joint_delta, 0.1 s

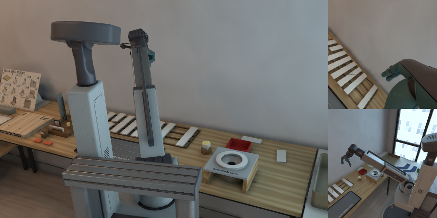R joints -21 123 207 -13 -88 19, 699 227 562, 0 0 -100, 100 -1 0, 89, tips 15 -5 122, 23 99 120, 6 100 123, -9 31 79, -19 32 71. Torso joints 692. Base. Camera -1056 -376 1196, 87 25 -43, 25 -97 -6

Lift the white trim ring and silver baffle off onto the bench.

R535490468506517489481t500511500i500490502m500489500r500500500l501500500 B500500500
